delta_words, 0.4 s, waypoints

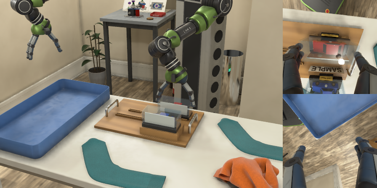R -447 484 1495, 0 100 0, -77 0 -64, 126, tips 0 -75 146, 12 74 147, -12 74 147. L 130 629 1268, 1 100 0, 92 -1 -40, 126, tips 0 73 144, 12 -76 145, -12 -76 145. Base. Camera 705, -1 42 91, 100 2 0

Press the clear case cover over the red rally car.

R away 1 L down 15 away 1 tipaway 0 close 9t500460506i500526507m500525507 B500500500
